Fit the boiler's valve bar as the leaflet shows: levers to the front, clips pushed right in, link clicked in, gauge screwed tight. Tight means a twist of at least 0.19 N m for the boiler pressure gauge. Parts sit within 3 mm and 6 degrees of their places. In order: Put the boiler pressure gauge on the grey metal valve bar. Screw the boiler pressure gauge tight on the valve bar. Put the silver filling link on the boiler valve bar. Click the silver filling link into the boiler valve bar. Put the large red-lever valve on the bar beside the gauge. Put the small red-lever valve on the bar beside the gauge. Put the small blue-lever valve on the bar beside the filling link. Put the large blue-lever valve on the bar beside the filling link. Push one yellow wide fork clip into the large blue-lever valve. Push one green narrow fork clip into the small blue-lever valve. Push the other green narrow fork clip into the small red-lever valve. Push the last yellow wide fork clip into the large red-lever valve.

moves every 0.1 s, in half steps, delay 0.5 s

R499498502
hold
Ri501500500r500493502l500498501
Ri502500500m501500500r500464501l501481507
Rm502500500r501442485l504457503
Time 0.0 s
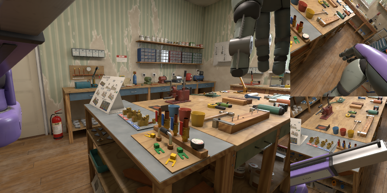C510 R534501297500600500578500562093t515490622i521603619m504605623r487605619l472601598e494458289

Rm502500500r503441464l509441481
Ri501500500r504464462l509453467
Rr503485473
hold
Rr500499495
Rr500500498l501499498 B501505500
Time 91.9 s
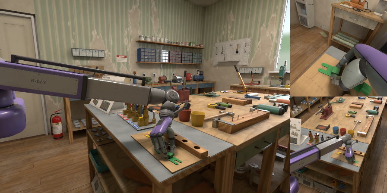C510 R521578374527590467423500436005t515532622i515566623m506536587r491531579l482532570e503530407

R499470498t501505498m500499496r500499496l501500497
R499472498i500497499m500499496r500499496l500500498
R498480499r500499496l500500498
R498492501m500500497r500500496
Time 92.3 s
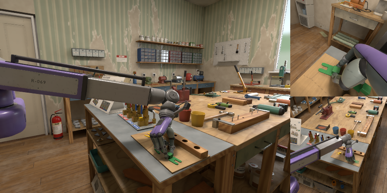C510 R521578375527590467423500436000t515535621i516563622m506534582r491530575l483531565e502529407

hold
hold
Rr500500497
R494496508500496500500
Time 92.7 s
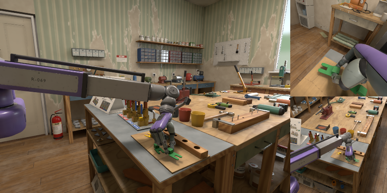C510 R521572374527590467423500436000t515535621i516564622m506532577r492529570l483531561e502525407

R481492524500488500500
R465486549500476500500
R445480575501464502500
R434478592501456502500t501506498i501495499m500500499
R425480599500452500500t501508498i501494499m500500498r500500497l501500500
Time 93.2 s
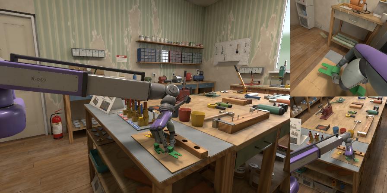C510 R521572375527590467423500436000t515535621i515564622m507532575r492529568l483531559e502525407

R423484599500452500500t501509497i501492498m500500497l501500499
R424488597502452501500t501510497i501490498m500500497r500500496
R427488598503452503500t501511496i502488497l500500499
R425488599501452502500t501512495i502487497m500500498
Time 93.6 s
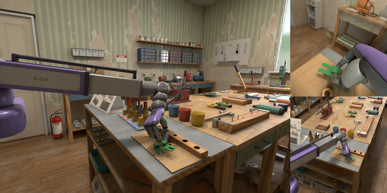C510 R511569390534591475441500419000t515535621i515564622m507533575r492529567l483531559e484521419

R427488598501452502500
R429490600501450502500
R437492604502450501500
R446494608503452503500
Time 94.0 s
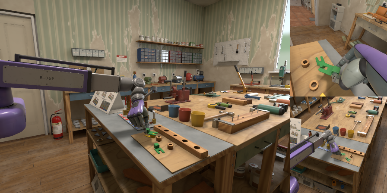C510 R496566411540591488472500404000t515536621i516564622m507533571r492529565l483531557e458519433

R457500611501452504500
R466510613501452502500
R474514598502460501500
R484512571502472501500
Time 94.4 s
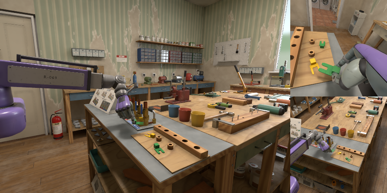C510 R482564430541591500504499400000t515536621i516564622m507533570r492529564l483531557e435517444

R492508541502484501500
R498502517502492501500
Rt501509497i502489498
R501498498t501505499i501494499
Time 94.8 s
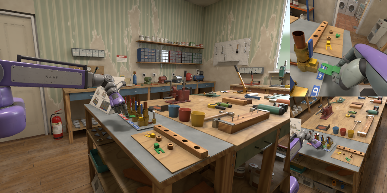C510 R473565454537592513537499407000t515536621i516564622m507533570r492529564l483531557e423518454

Rt500503499i500495499m500500501l501500501
Ri500496499m500500502r500501500l501500502
Rt500505498m500500503l501500503
R501500498
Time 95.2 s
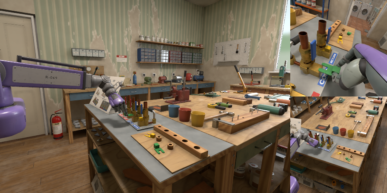C510 R471566462535592518546500411000t515536621i516564623m507533570r492529564l483531557e421518457

R503500497t501508498i501494499r499500500
hold
hold
hold
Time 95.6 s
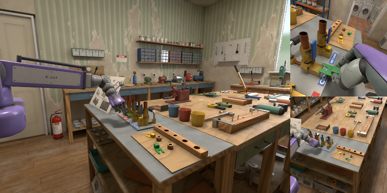C510 R471566462535592518546500411000t515534621i516564622m507533572r492529565l483531557e421518457

R504504501
R511512503501502498500
R517514508
R519510509
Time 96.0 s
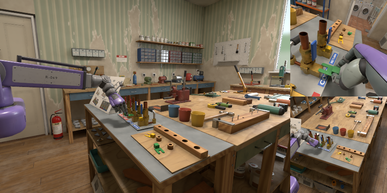C510 R471566462535592518546500411000t515535622i516564622m507533573r492529566l483531559e422518457

R522506511
R523502510
R526500512
R526498512
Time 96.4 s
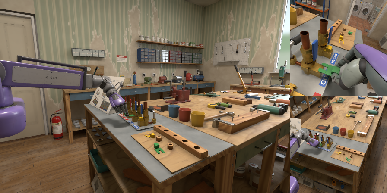C510 R473568462536592518546500411000t515535622i516564622m507533573r492529566l483531559e423520458

R526498512501500498500
R524498512
R519500509
R512500505500500500500
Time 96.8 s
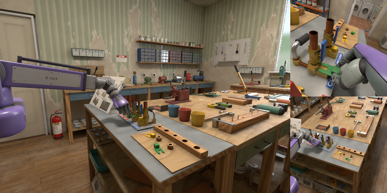C510 R478569465536592518546500411000t515535622i516564622m507533573r492529566l483531559e428521461

hold
R502498499t502508498
Rt503510497i501492498m500500499r500500498
Rt503511496i501490498m500500498r500500497l501500500
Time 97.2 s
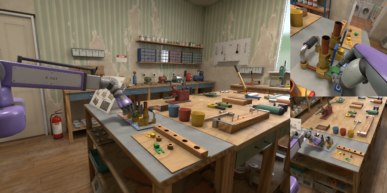C510 R483569468537591519545500411000t515535622i516564622m507533573r492529566l483531559e432521464

Rt503512496i502488498l501500499
Rt502506498i501494499m500500499r500500499
R502498499t500499500i500501500m500500501r500500501l500500501
R502496499
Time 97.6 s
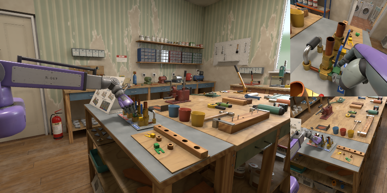C510 R484569469536591519545500411000t514535622i516564622m507533573r492529566l483531559e433521464

Rt500499500i500501500
Ri500501500
Rt501499500i500502500
R499492496t501495500i500505500m500500501l500500501
R497482495t501492500i500505500m500501507r500500504l500501506
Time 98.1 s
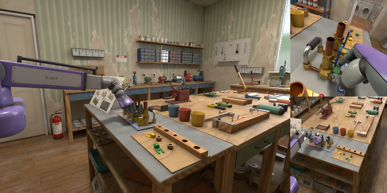C510 R484569469537591519545500411000t514534622i515565623m507533572r492529566l483530558e433521464

R483472482500504500500m500502506r500499506l500500505
R462470460500510500500i499500500m500502506r500500506l501500506
R462476429500526500500m500502505r499501503l500501506
R485486396500548500500m500501503r499501503l500502505
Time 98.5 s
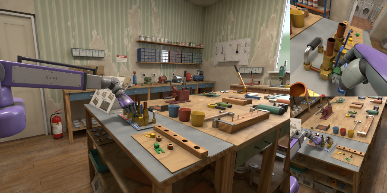C510 R484569469537591519545500411002t515533622i515567623m507533573r492529567l482530559e433521464

R512496381500564500500m500501503r499501503l500502504
R533502377500572500500m499501503r500501503
R549504381498574501500r500501502
R563508386498576499500m500501502l500500502
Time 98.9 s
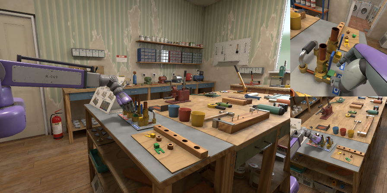C510 R479564463538591517541500409012t515526622i515570623m507535580r492529573l483530565e429516459

R568512391498576499500m500500502
R572516390498576501500
R570520390498574501500
R567522395498570499500
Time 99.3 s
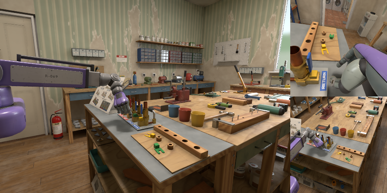C510 R483563438541591499496501400012t515526622i515570623m506536584r491531578l482532569e443516449

R555518413498558499500
R537512438498542501500
R520506466500524500500
R508502485
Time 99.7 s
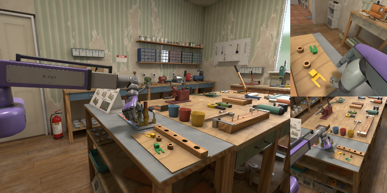C510 R497566415535591478445500416012t515526622i515570623m506536586r491531578l482532570e473519438

hold
hold
R498498501
hold
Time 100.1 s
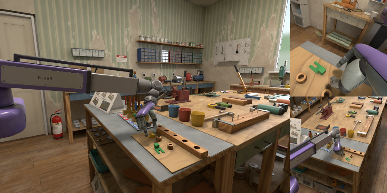C510 R507570398524591465418500443012t515526622i515570623m506536587r491531578l482532570e492523426

hold
R498498501
hold
hold
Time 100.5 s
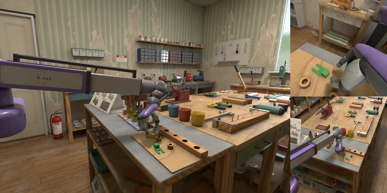C510 R507570398524591465417500444012t515526622i515570623m506536587r491531578l482532570e492523426

hold
R502508493
R507518486
R513526478500498500500
R516530473t500501500i500499500
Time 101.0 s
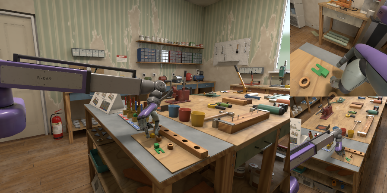C510 R507570398524591465418500443012t515526622i515570623m506536587r491531578l482532570e492523426

R513526478t500504501i501496500
R510520483
R506510490t500504500i501495499
R501504496t500506499i500495499
R499500498i500498500
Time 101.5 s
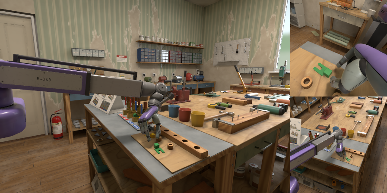C510 R509575394524591465418500443012t515526622i515569623m506536587r491531578l482532570e494527423

Rt499500500i500505501
Rt500504499i500499500m500500499r500500498l501500499
Rt501512496i501490498m500498496r500499496l501500497
Rt502516494i502485496r500499496l502499496
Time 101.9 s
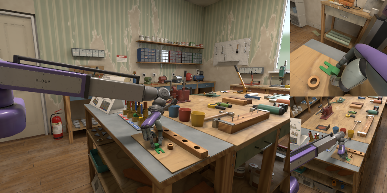C510 R511578392524591465418500443005t515530622i516564622m506536586r491531578l482532570e496530421

Ri502486497m500498496r500499496l502499496
R498486499t502514495m501498496r500499496l502500496
R498474499m501499496r500499496l501499496
R499468498m500499496r500499496l501499496
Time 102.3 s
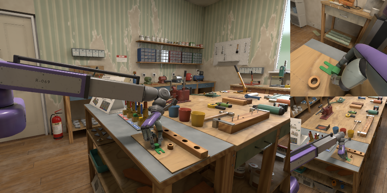C510 R511578392524591465418500443002t515534622i516565623m506536586r491531578l482532570e496530421

R500472500m500499496r500499496l501499496
R500482500m500499496r500499496
Rm500499496r500499496l500500498
Rm500499496r500499496
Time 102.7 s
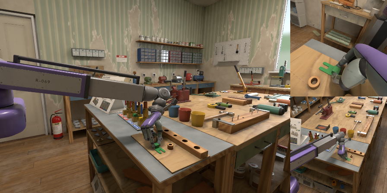C510 R511576392524591465418500443000t515535621i516563622m507533580r492530573l483531563e496528421

hold
Rm500500497r500500497l500501499
R493496506500496500500
R484494519500490500500
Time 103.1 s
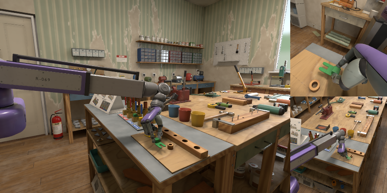C510 R511572392524591465418500443000t515535621i516563622m507532575r492528569l484530559e496524421

R468490542500476500500
R448484568500462500500m500501499r500501498
R433480588500452500500
R428480596500446500500
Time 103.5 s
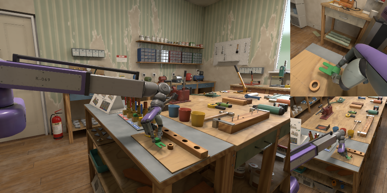C510 R511572392525591466419500442000t515535621i516563622m507532571r492528566l483531557e495524421

R425482599498442501500
R425484601500442500500
R425488601500444500500
R425490601500444500500
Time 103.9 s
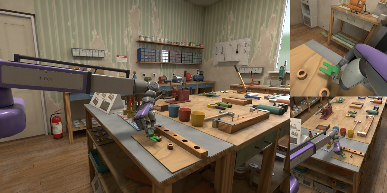C510 R501569405532591472435500424000t515535621i516563622m507533570r492529565l483531557e478522433

R425490601500442500500
R428490602501442502500
R437492604502442501500
R445494610502442501500
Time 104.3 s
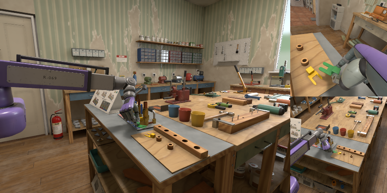C510 R484566430542590489477498403000t515535621i516563622m507533570r492529565l483531557e450519447

R455500611502442499500
R466508613502444499500
R475514600502452501500
R486512572502466501500
